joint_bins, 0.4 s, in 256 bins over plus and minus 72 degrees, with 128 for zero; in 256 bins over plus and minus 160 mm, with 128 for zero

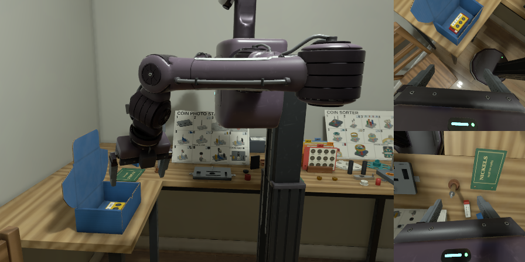R joints 121 78 -130 116 -77 1 36, 389 -369 987, 1 0 -100, 100 0 1, 78. L joints 92 102 -93 129 -65 17 55, 363 303 1045, 21 -45 -87, -90 -43 0, 110. Torso joints 800. Base. Camera 257 959 1304, -5 -97 -22, -100 5 1

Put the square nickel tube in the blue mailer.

107 130 132 95 142 130 91 182 128 128 129 128 127 128 128 255 126 128 128 128
